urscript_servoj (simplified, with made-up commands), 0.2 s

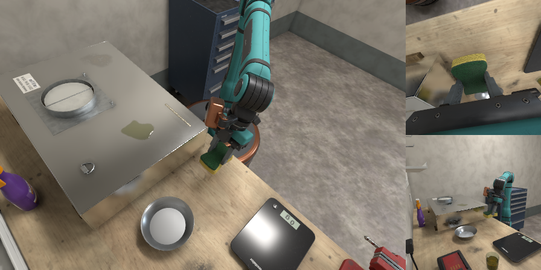R joints 8 -12 108 -14 66 41, 593 -123 1006, 27 -26 -93, 71 71 1, 45. Camera 973 -239 1583, -62 9 -78, -1 99 12
servoj([0.1377, -0.2023, 1.8854, -0.2422, 1.1532, 0.7134])
rq_move(151)

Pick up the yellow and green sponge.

servoj([0.2036, -0.1871, 1.7579, -0.2135, 1.2477, 0.6183])
rq_move(158)
